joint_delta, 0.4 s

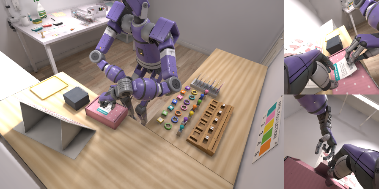R joints 73 7 -108 94 -57 -94 106, 469 119 92, 88 16 -45, 45 5 89, 0, tips 15 40 124, 24 51 126, 6 52 125, -10 43 56. L joints 71 43 -36 94 81 -79 -37, 529 173 130, 0 0 -100, -36 93 0, 31, tips 15 -24 125, 23 -70 126, 6 -70 125, -10 -40 66. Torso joints 421. Base. Camera 932 670 838, -60 -41 -69, -63 77 9

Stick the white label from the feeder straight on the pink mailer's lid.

R500500500500500500499501t501512496i498494498m499494497r500499501 L496452472471458529503501t500499500i500501500m500500500r500500501 B500500500
